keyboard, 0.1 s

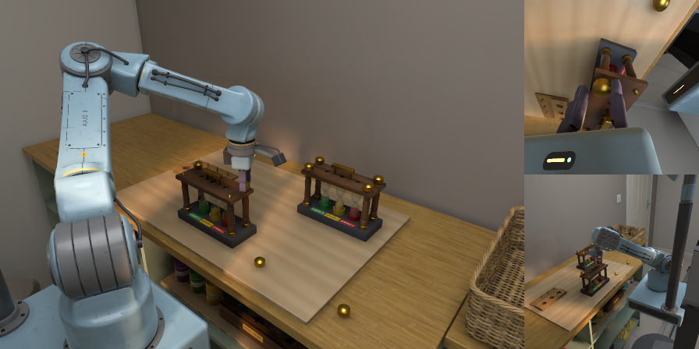R -48 449 829, 0 100 0, -19 0 -98, 34. Base. Camera 614, 0 45 89, 100 1 0

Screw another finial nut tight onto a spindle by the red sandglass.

> d1 r1 q2 z6
